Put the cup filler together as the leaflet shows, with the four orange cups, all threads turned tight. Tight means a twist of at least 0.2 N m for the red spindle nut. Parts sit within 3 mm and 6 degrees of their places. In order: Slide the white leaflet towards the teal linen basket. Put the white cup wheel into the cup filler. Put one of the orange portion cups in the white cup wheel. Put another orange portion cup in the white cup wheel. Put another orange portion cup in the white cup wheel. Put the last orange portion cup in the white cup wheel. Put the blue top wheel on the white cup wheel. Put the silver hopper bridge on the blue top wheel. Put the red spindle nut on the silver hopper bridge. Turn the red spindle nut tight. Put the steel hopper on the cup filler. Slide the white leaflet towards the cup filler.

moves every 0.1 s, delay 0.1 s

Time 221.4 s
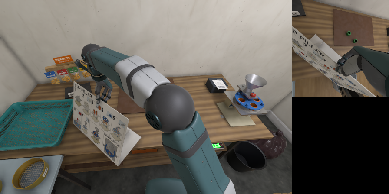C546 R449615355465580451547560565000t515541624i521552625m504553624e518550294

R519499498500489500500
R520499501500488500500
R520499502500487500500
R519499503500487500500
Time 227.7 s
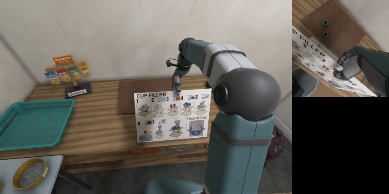C546 R545617376505580440493560580024t515527624i521567625m504567625e551544297

R499486508t500473500i500527500m500522501
R499480510i500521500m500520500
R499475512
R497471511503499500500
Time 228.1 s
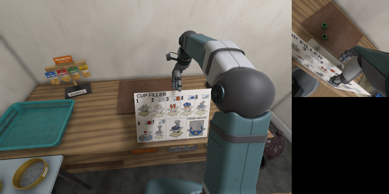C546 R544612379505580440493560580072t515503625i521592626m504589626e551545299

R496469508506499500500
R495472500508499500500m500501500
R495477494510500500500
R493480488512500501500
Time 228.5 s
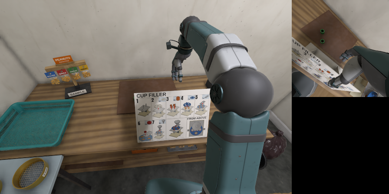C546 R543600382506584446492554584080t515499624i521594625m504594625e551544298

R492479484514499501500
R492478481516499501500
R492478481517499501500
R492478481517499502500
